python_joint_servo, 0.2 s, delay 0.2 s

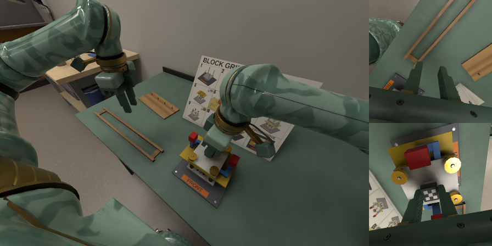R joints 103 8 -82 107 126 -109 53, 396 63 131, 2 15 -99, -99 15 1, 28. L joints 111 78 -74 126 158 -138 32, 383 349 197, 1 0 -100, 94 33 0, 29. Torso joints 231. Base. Head 29 46. Camera 184 39 446, 61 33 -72, 48 -88 0
right.servo_j([1.804, 0.133, -1.424, 1.870, 2.194, -1.901, 0.930])
right.gripper.move(0.028)
left.servo_j([1.930, 1.369, -1.289, 2.206, 2.756, -2.401, 0.564])
left.gripper.move(0.029)
torso.move(0.231)
base.move(0.000, 0.000, 0.000)
head.move(0.499, 0.799)

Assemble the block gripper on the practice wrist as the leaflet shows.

right.servo_j([1.779, 0.134, -1.437, 1.875, 2.161, -1.891, 0.926])
right.gripper.move(0.000)
head.move(0.498, 0.800)
